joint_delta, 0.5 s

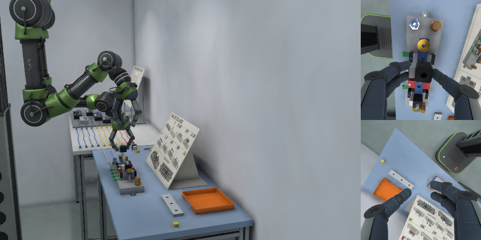R joints 18 -6 137 -17 -93 -160, 398 -360 1145, 0 0 -100, -70 71 0, 35, tips 0 -26 146, 12 26 146, -12 26 147. L joints -37 -6 100 -26 -63 -137, 428 16 941, 0 0 -100, 100 1 0, 36, tips 0 26 145, 12 -26 147, -12 -27 146. Torso joints 812. Base. Camera 174 -1782 1453, 29 94 -21, 96 -29 0

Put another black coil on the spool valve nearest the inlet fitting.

R500500500500500500501t500500500i500500501m500500500 L500503490499497511485t500485496i500514496m500511497 B500500500
